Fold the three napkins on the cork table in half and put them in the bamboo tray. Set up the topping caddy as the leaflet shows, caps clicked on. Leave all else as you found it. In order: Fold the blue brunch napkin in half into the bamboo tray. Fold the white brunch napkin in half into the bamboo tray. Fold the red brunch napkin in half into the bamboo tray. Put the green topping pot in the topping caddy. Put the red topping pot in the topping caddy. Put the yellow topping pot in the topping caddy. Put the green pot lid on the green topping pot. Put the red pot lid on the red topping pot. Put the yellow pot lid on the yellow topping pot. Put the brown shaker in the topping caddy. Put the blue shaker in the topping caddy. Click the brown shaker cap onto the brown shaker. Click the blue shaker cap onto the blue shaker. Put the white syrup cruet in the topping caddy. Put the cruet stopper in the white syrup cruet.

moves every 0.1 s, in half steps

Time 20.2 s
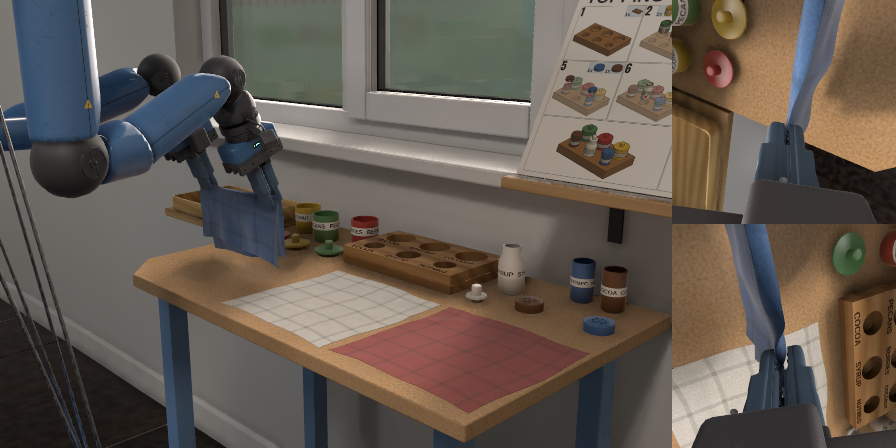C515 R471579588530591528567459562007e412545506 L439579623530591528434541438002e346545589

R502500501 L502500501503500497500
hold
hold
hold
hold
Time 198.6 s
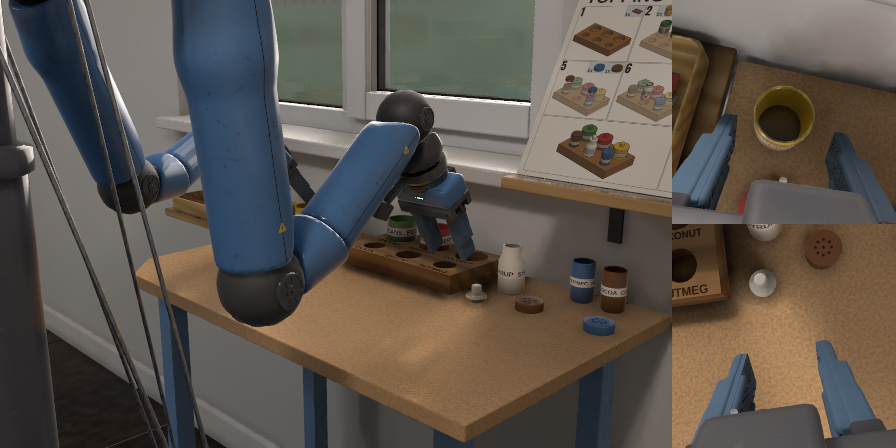C515 R542586536533588532570500429048e477574463 L479594665548574546569500427070e415566568

L509514508
L515522514
L520528519
L523532519
L522532518
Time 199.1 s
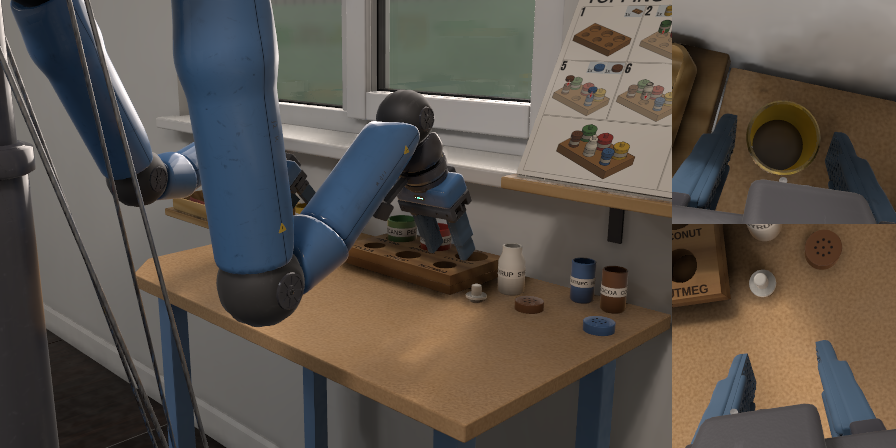C515 R542586536533588532570500429048e477574463 L484601670548575546569500427070e418564572

L516524515
L512516511
L506508505
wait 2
L500498500500500500494
hold
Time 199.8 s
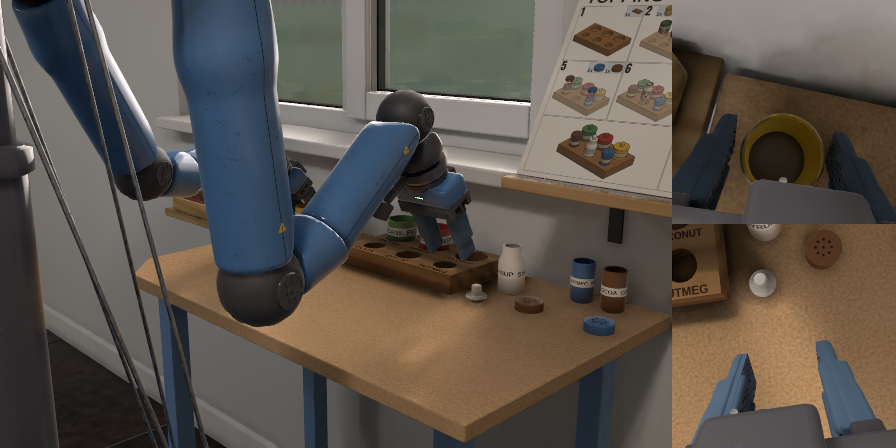C515 R542586536533588532570500429048e477574463 L486605672548574546569500427070e419562575

hold
hold
hold
L499500499500500500494
hold
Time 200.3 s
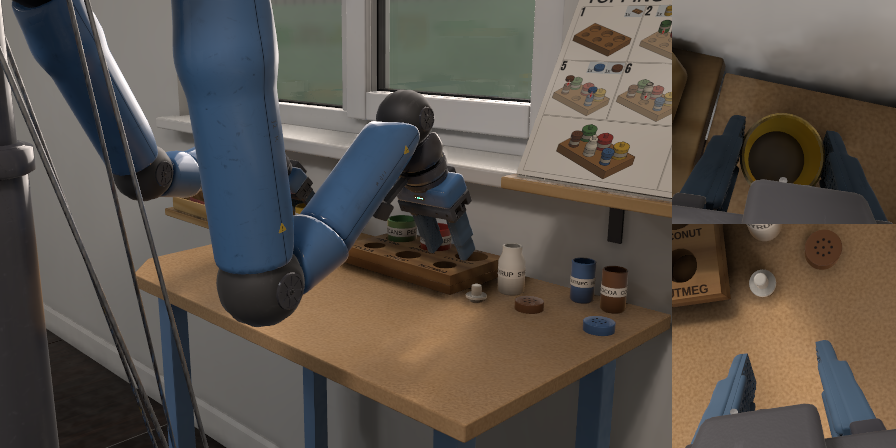C515 R542586536533588532570500429048e477574463 L486605671548575546569500427058e419562575

L500500500500500500494
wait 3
L500498500501500499494
hold
L500500500500500500500
hold
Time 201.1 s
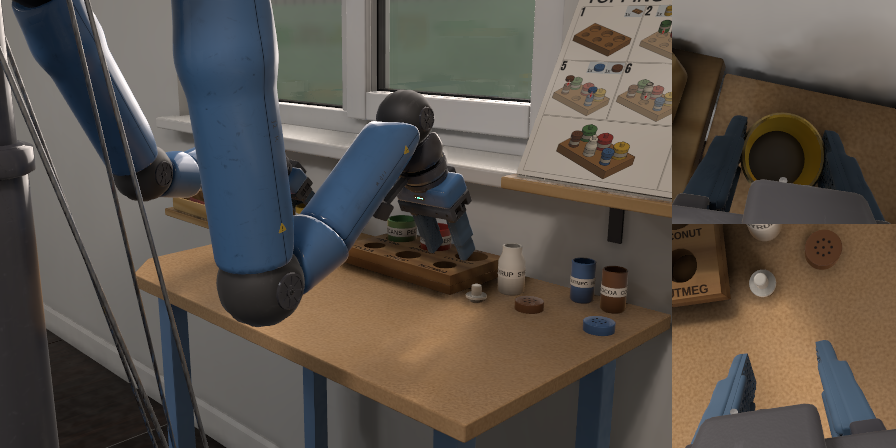C515 R542586536533588532570500429048e477574463 L486605672549574546569500427055e419562574

L500496500
L499478499
L500458497
L504444490
L512440478
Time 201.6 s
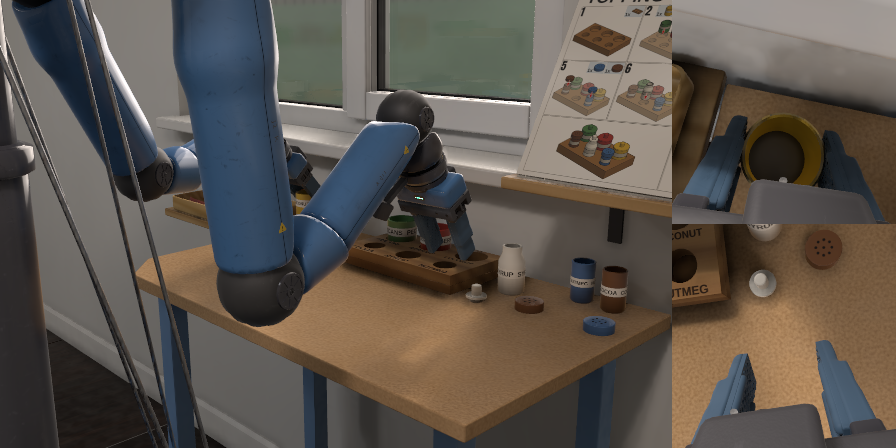C515 R542586536533588532570500429048e477574463 L487595670549574546569500427055e420562574

L528448455
L546460436
L553472432
L553480435
L553486435
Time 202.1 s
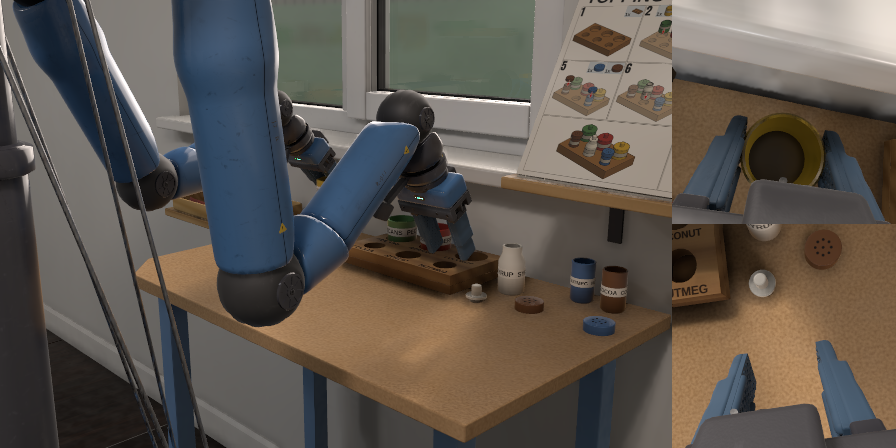C515 R542587536533589532570500429048e477574463 L498587655548574546569500428055e423564567

L556486435
L557488433
L557492433
L558494436
L558494436
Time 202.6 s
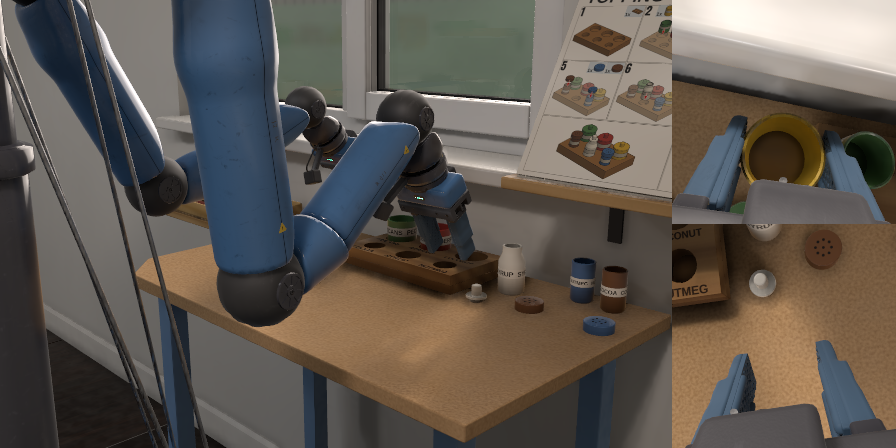C515 R542586536533588532570500429048e477574463 L514584637548574546569500428055e428565560

L558494436
L558496436
L559498437
L560496436500502500500
L559496435
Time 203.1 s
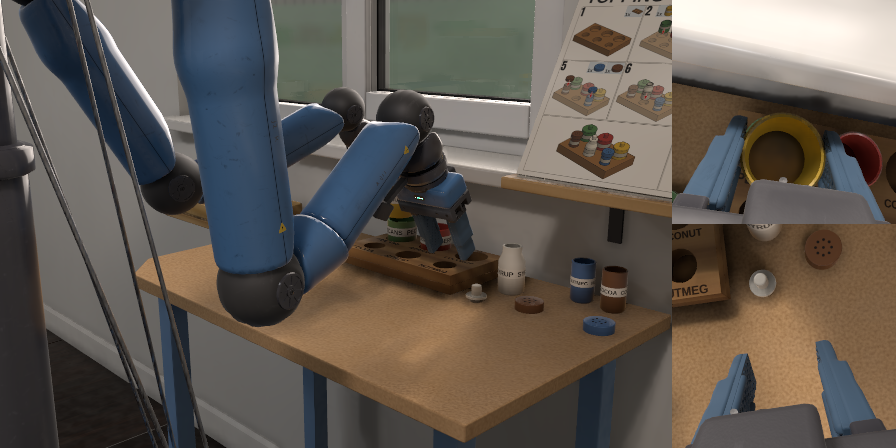C515 R542586536533588532570500429048e477574463 L531583619548574546569501427055e435563555

L558498436
L559498437
L559500437
L562500437
L563504442
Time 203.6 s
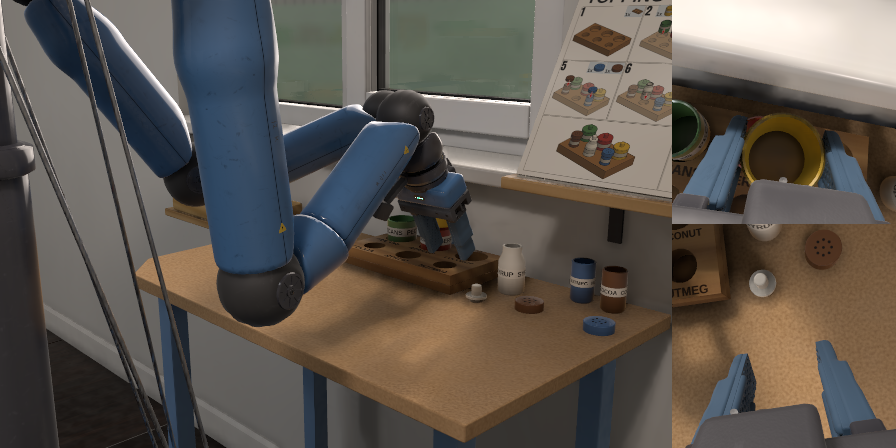C515 R542586536533588532570500429048e477574463 L550583600548574546569501427055e445559550

L565512446
L559524452
L542536468
L519542485
L506534497
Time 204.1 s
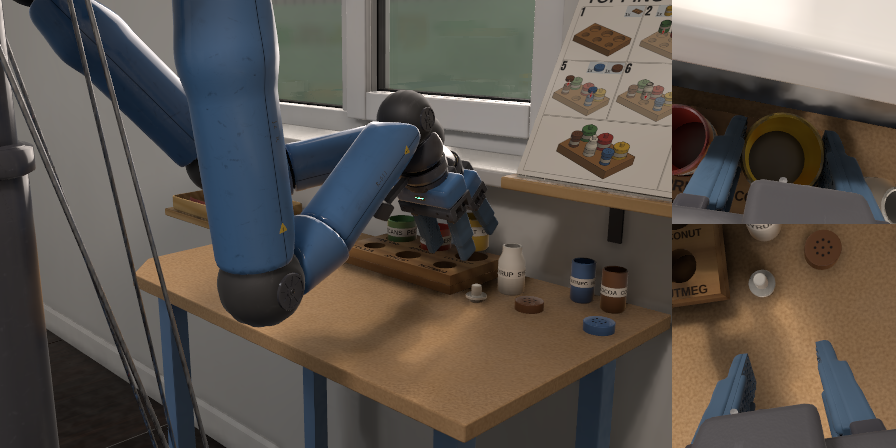C515 R542587536533589532570500429048e477574463 L561592591548574546569501427055e454553547

L500522500
hold
L500502500
hold
hold
hold
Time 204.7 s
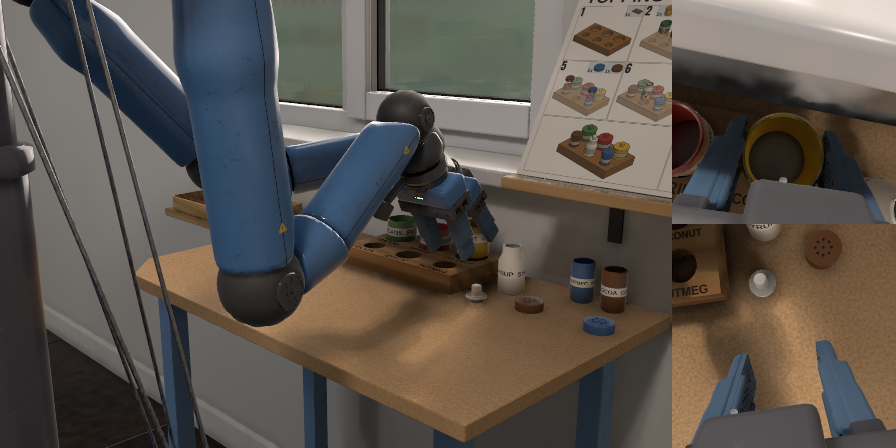C515 R542587536533588532570500429048e477574463 L561595591549574546568500427055e454553547

L497502500
L499508499
L500510500
L500508500
L500506500
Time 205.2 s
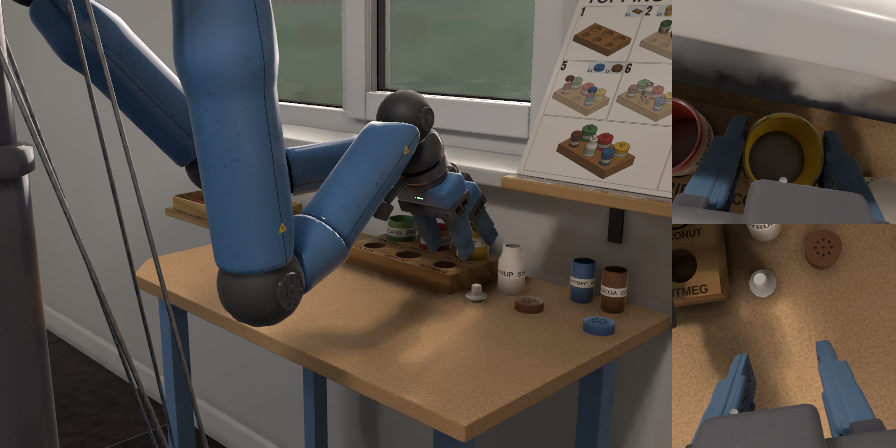C515 R542586536533588532570500429048e477574463 L561596591549574546568500427055e454553547

L500510500
L500514500
L500500500
hold
hold
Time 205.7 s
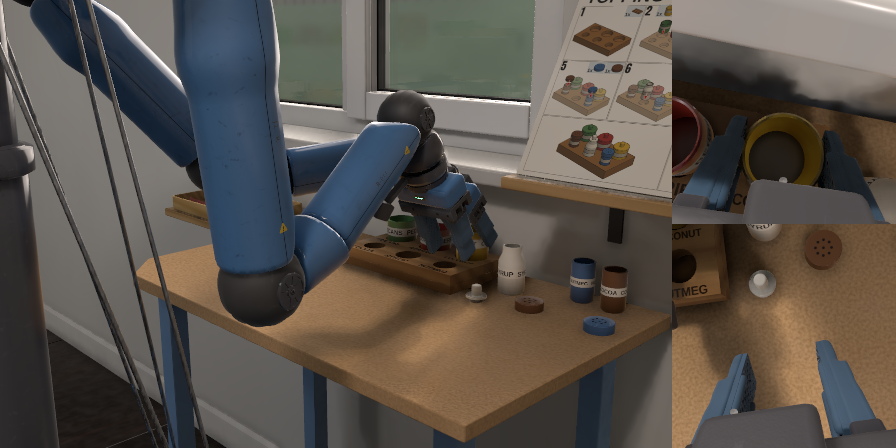C515 R542587536533589532570500429048e477574463 L561597591548574546568501427055e454553547

hold
hold
hold
hold
L501498501
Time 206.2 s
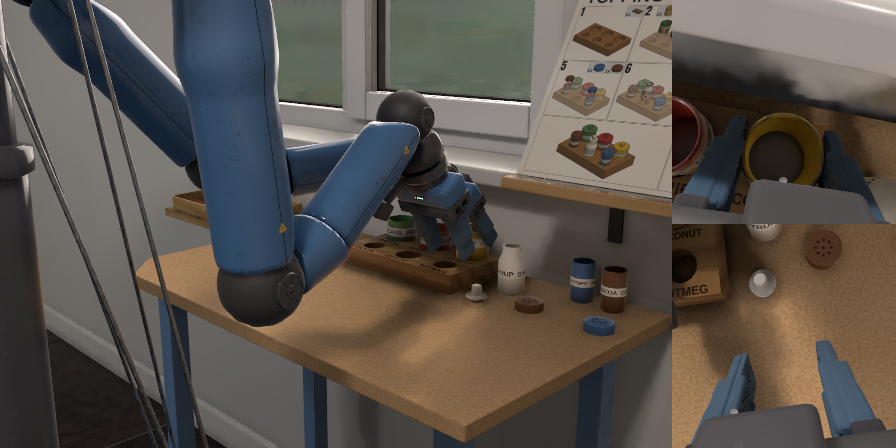C515 R542587536533588532570500429048e477574463 L561597591549574546568500427055e454553547

L500498503
L500502503
L501506501
L501510501
L501510501
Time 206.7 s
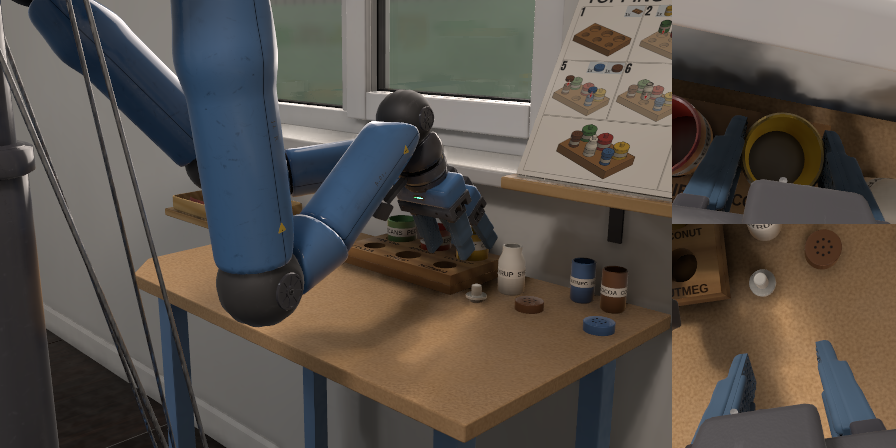C515 R542586535533588532570500429048e477574463 L561598591549574546568500427055e454553547

L501510501
L501508501
L500508500
L500508500
L500506500
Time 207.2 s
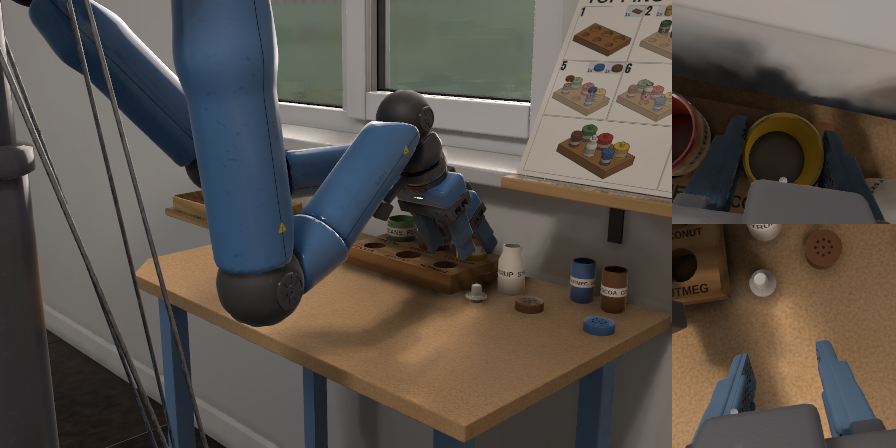C515 R542586536533588532570500429048e477574463 L561600591549574546568500427055e454553547

L500500500
hold
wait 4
L500500500500500500515
hold
hold
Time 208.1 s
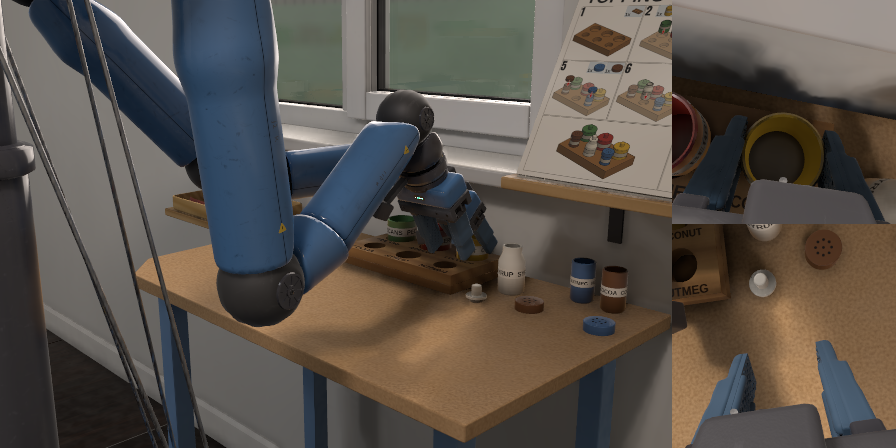C515 R542586536533588532570500429048e477574463 L561600591549574546568500427061e454553547

hold
hold
hold
L490482493
L480466484
L470458474497500500500
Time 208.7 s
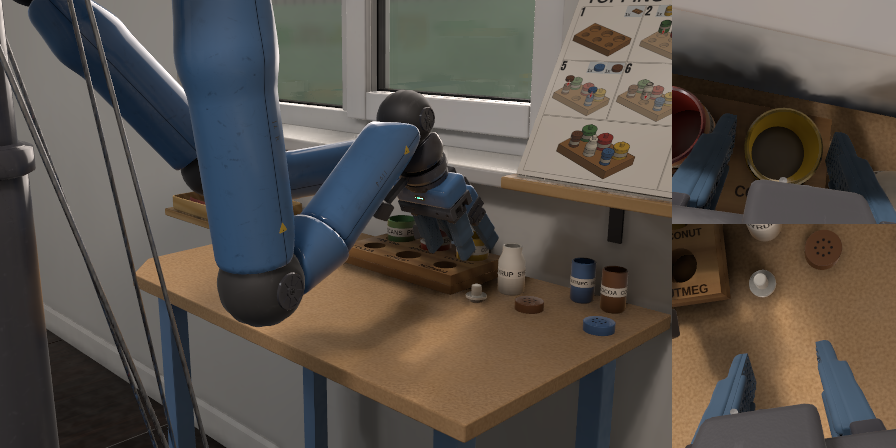C515 R542587536533589532570500429048e477574463 L559596589549574546568500427070e452555546

L460460473497498500494
L439470492496500504500
L421482516495500509500
L415492532493500507500
L415498541493500507494
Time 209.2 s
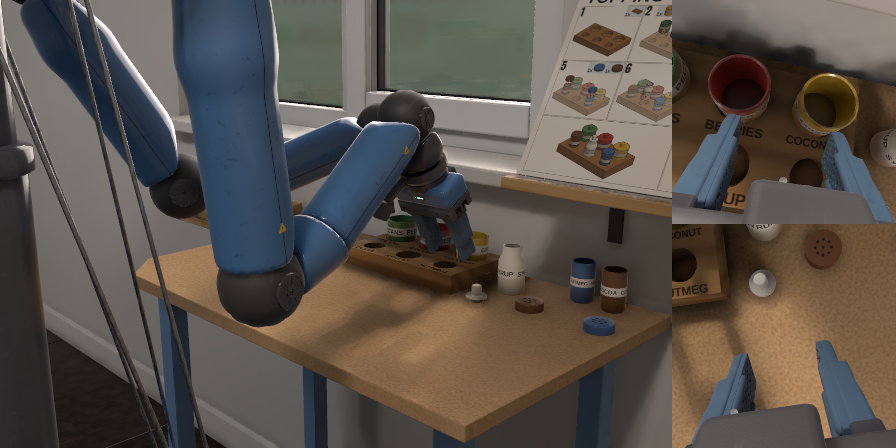C515 R542586536533588533570500429048e477574463 L541589589546578542568499427064e439563545

L421502543493500507500
L425504545495498506494
L426506546496498507500
L428508547496500507495
L429508549495500506500
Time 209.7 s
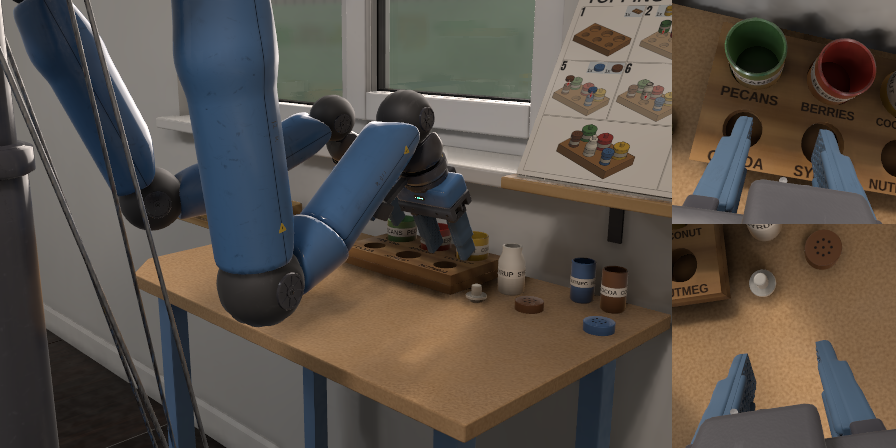C515 R542586536533588533570500429048e477574463 L520590602541583538569500427047e427568548

L428510550495500506495
L428512550495500506500
L431512550495500506497
L433516547496498507500
L439516547497498506500
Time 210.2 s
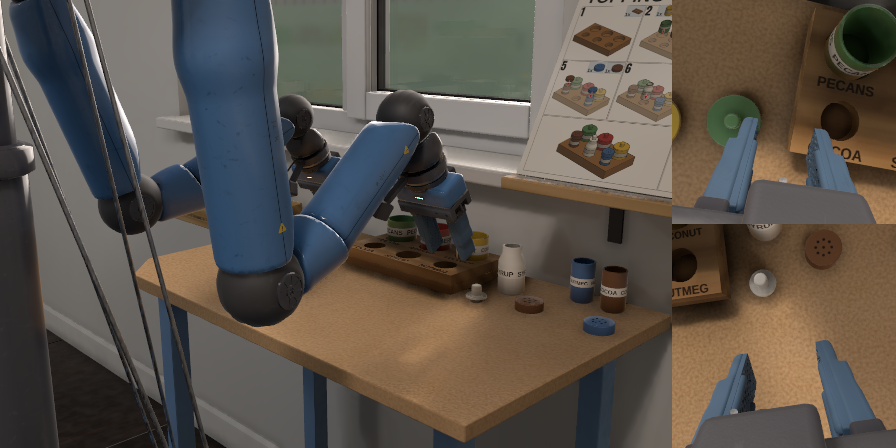C515 R542586536533588533570500429048e477574463 L500594616536587534569500427039e419570551

L450516538496500504500
L464514527
L482508513
hold
hold
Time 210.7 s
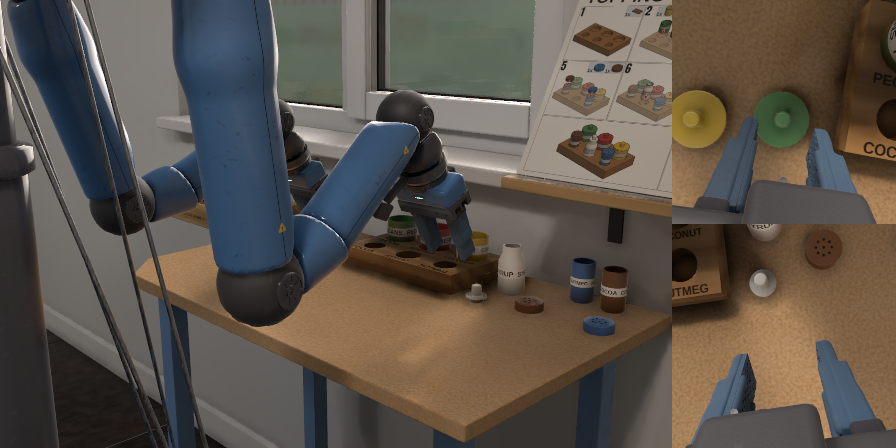C515 R542586536533588532570500429048e477574463 L492597622535588532569499427039e416570552

hold
L500500500
L501504501499500501497
L504512504
L507520507
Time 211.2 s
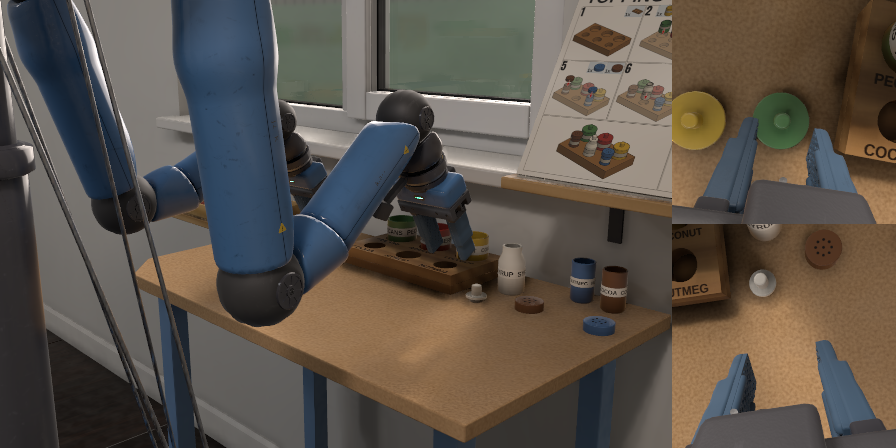C515 R542586536533588532570500429048e477574463 L493598622534589531569500427039e417570553

L510530510
L513534512
L515536514
L512530511503500500500
L509522508
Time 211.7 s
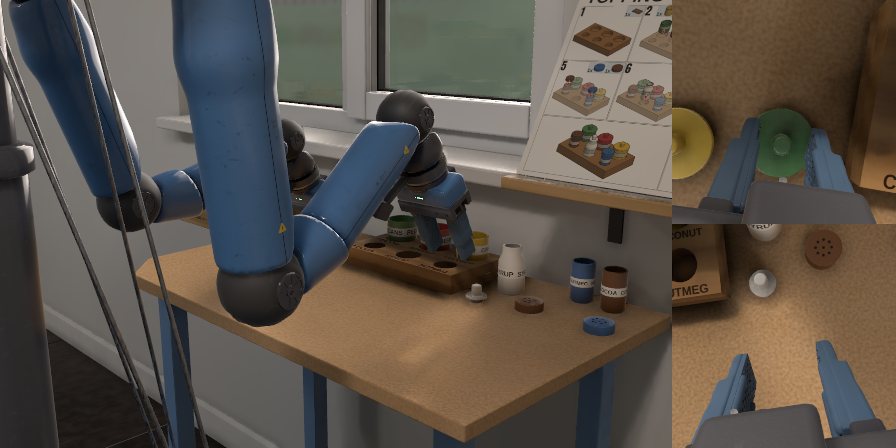C515 R542586536533588532570500429048e477574463 L496607626534589532569500427036e418570554

L506514505500500500497
hold
hold
hold
hold
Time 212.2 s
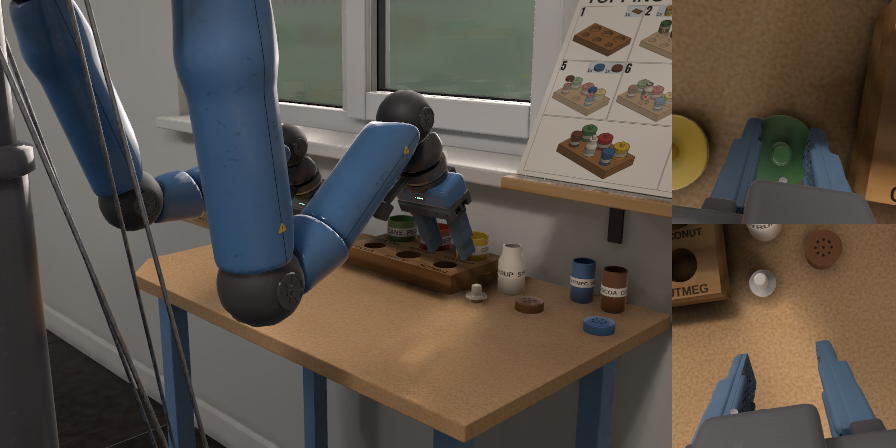C515 R542586536533588532570500429048e477574463 L497609626534589532569500427034e419569554

hold
hold
L500500500500500500467
hold
hold
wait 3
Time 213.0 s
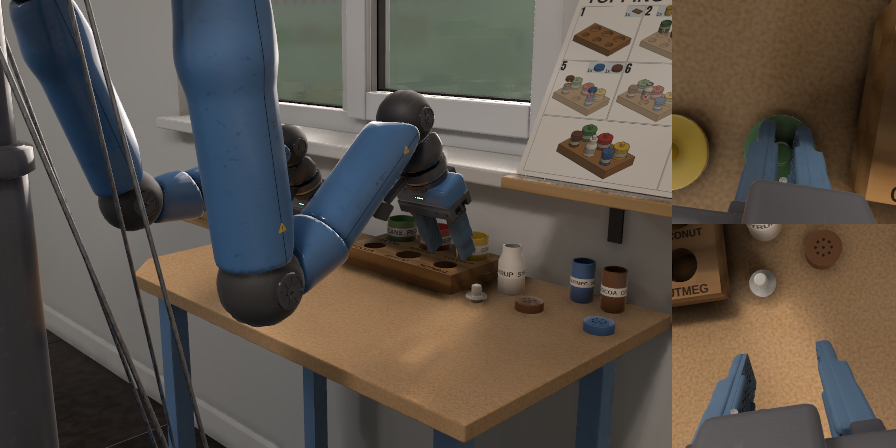C515 R542586536533588532570500429048e477574463 L497609626534589532569500427014e419569554

L500482500
L501462499
L508444497
L518434495
L535434489
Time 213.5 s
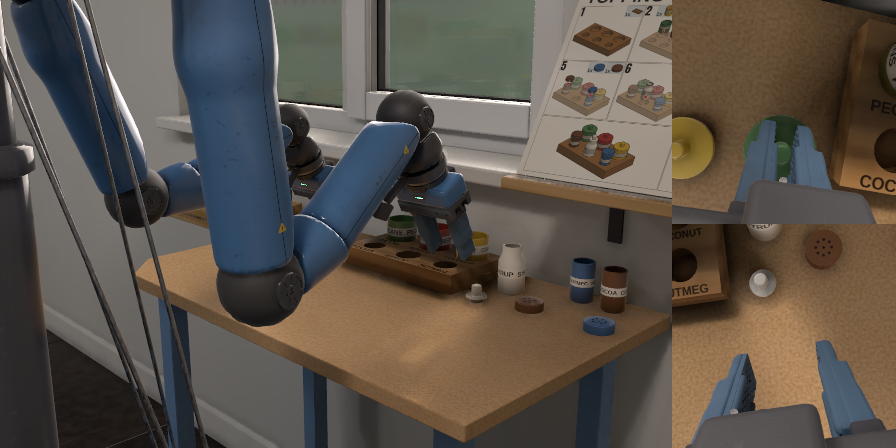C515 R542586536533588532570500429048e477574463 L499598626534589532569500427014e422568556

L553444484
L567460484
L579474486
L586482490
L586486493
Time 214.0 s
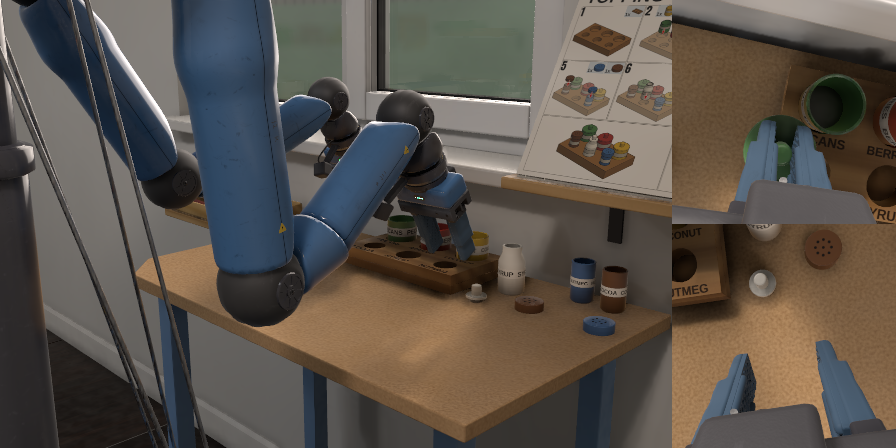C515 R542586536533588532570500429048e477574463 L518588622533589532569500427014e436561561

L575490496
L557496498
L533506500
L516512501
L506508500
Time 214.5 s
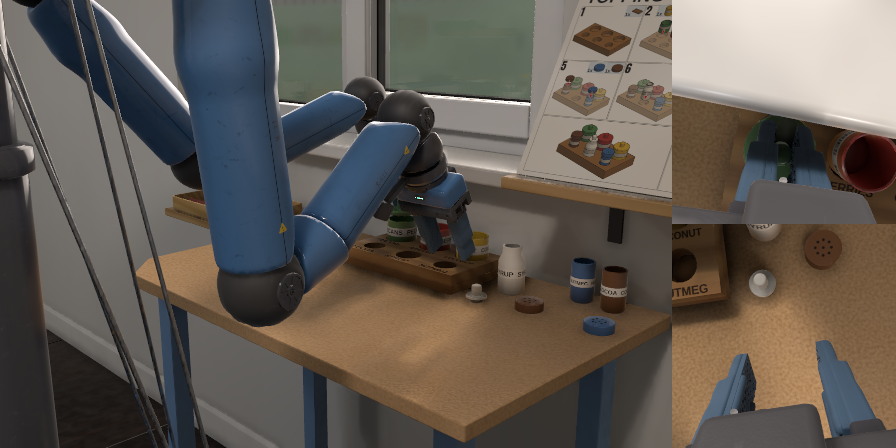C515 R542587536533588532570500429048e477574463 L532588622533589532569500427014e445555563

hold
hold
hold
L499502501
L499504501
L499506499
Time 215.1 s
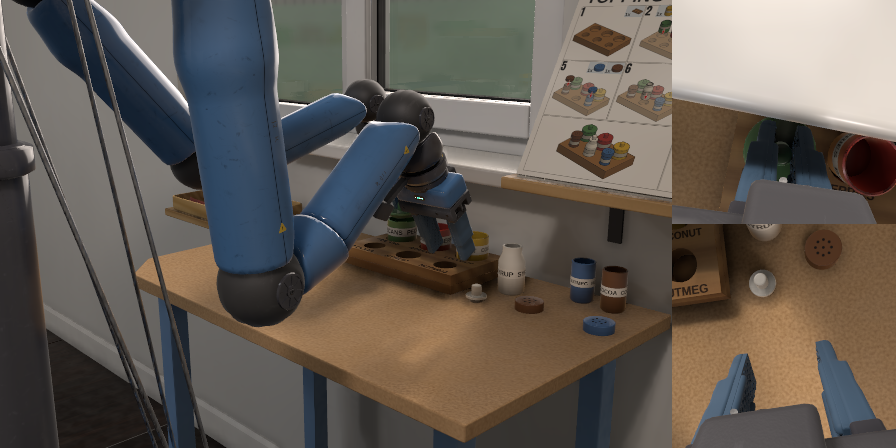C515 R542587536533588532570500429048e477574463 L532589622534589532569500427014e445555563

L499506499
L500506500
L500506500
L500506500
L499508499
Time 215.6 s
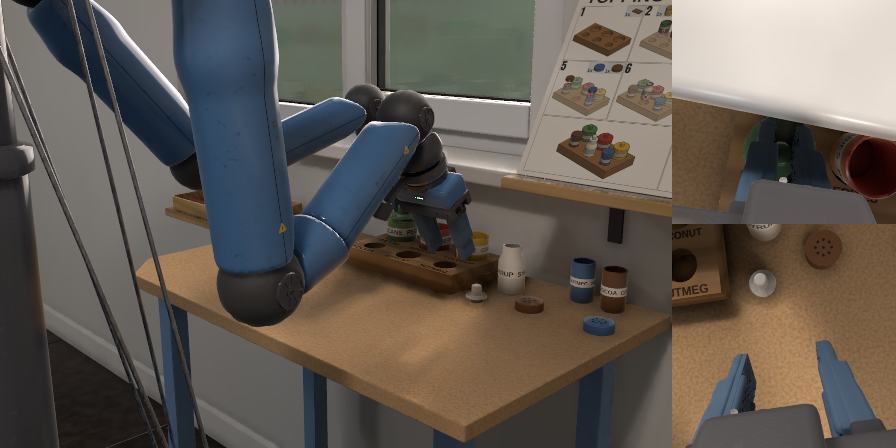C515 R542587536533588532570500429048e477574463 L532591622534589532569500427014e445555563

L499508499
L500506500
L500504500
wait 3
L500504500
L500506500
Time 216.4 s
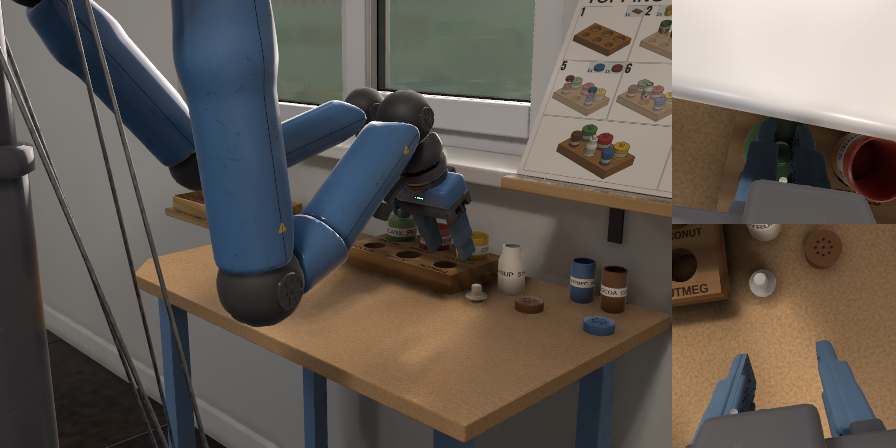C515 R542586536533588532570500429048e477574463 L532593622534588532569500427014e445556563

hold
L500508500
L500510500
L500512500
hold
L500514500
L501516501
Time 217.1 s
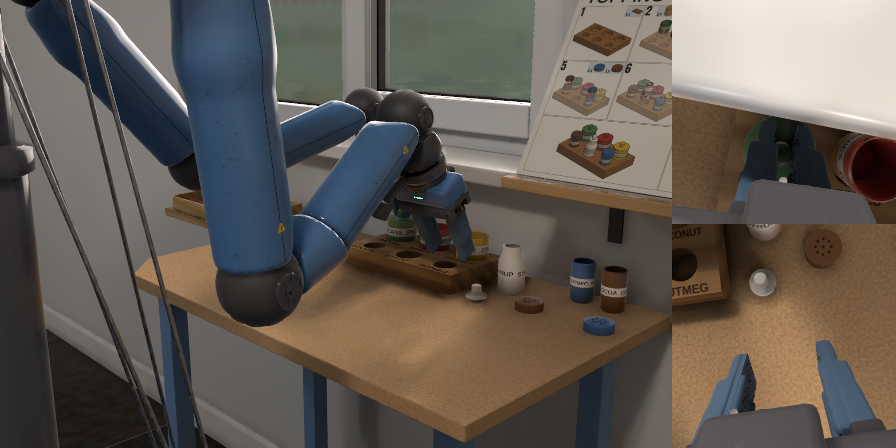C515 R542586535534588533570500429048e477574463 L532593622534588532569500427014e445556563

L501518501
hold
L500520503
L500522503
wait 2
L501518501
L500512500
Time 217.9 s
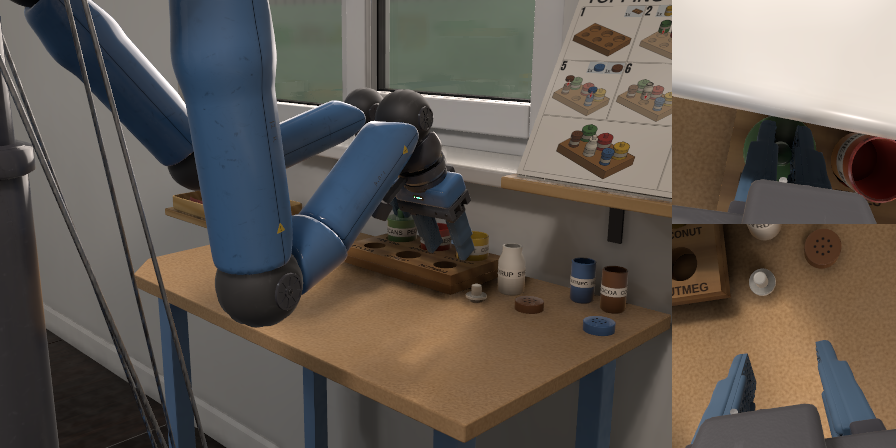C515 R542586535534588533570500429048e477574463 L532593622534588533569500427014e445556563

L500506500
L499502499499500501520
L499500499
hold
hold
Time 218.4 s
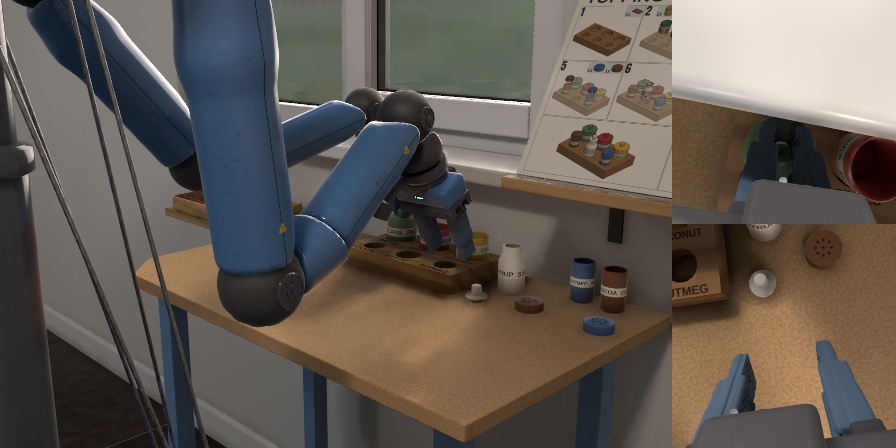C515 R542586536533588532570500429048e477574463 L532593622534588532569500427014e445556563

hold
hold
hold
hold
L494480495
L487464490
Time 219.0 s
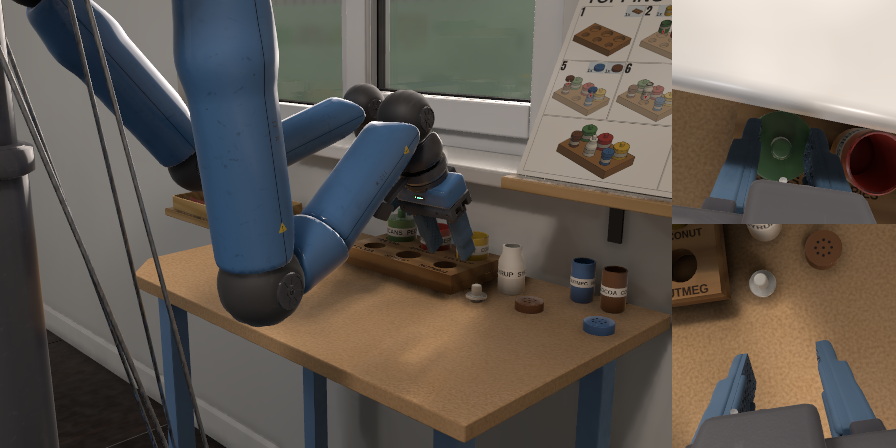C515 R542586536533589532570500429048e477574463 L531590621534588532569500427034e444556563

L470472488501500499500
L452486493
L431494506
L417500521
L415502529
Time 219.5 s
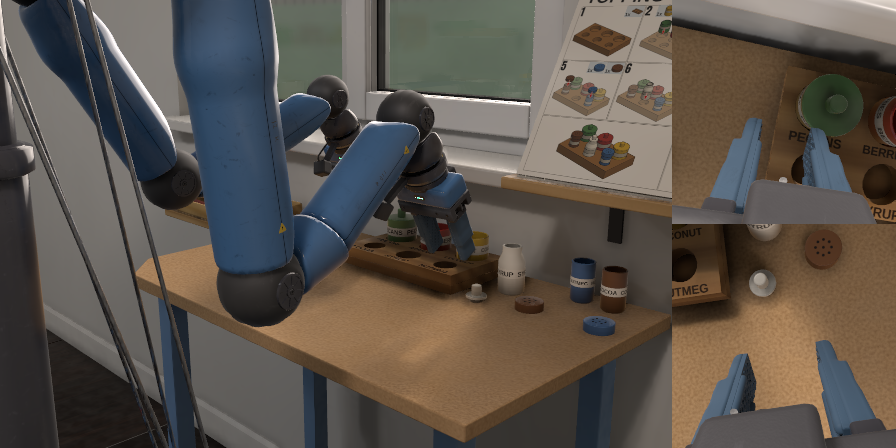C515 R542586536533588533570500429048e477574463 L514587623534588532569500427034e434562560

L420502532
L427506533
L430508536
L429510537
L429512540
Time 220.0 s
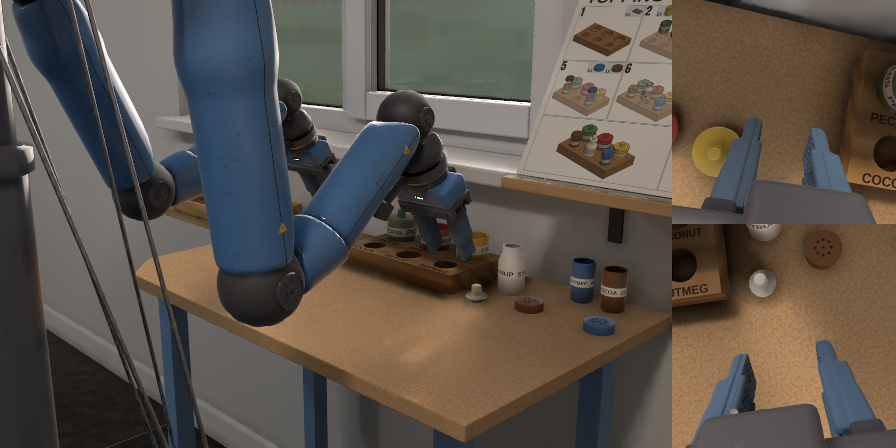C515 R542586536533588533570500429048e477574463 L493589633534588532569500427034e423567560

L431514544
L432516543
L432516543
L435516543
L438522543
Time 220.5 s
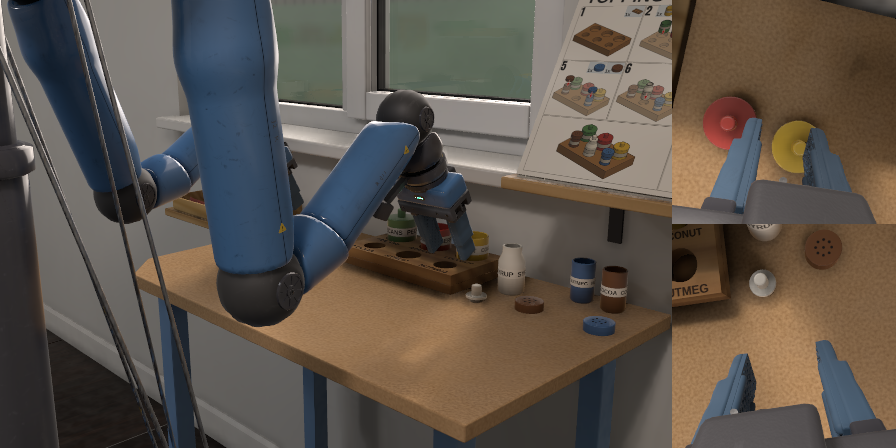C515 R542586536533588533570500429048e477574463 L475594645535588532569500427034e415568562

L442524541
L454520534
L467516524
L483508512
hold
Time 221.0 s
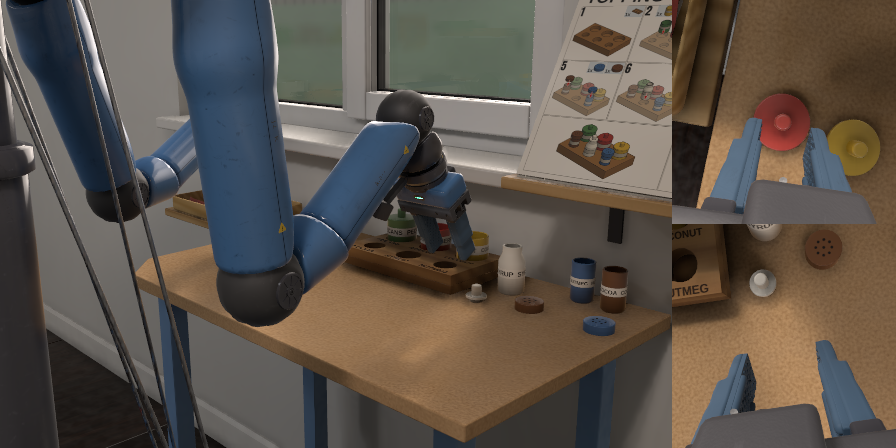C515 R542586536533588532570500429048e477574463 L465598652535588532569500427034e412568564

hold
L504510504
L509522508
L513534512
L516542515
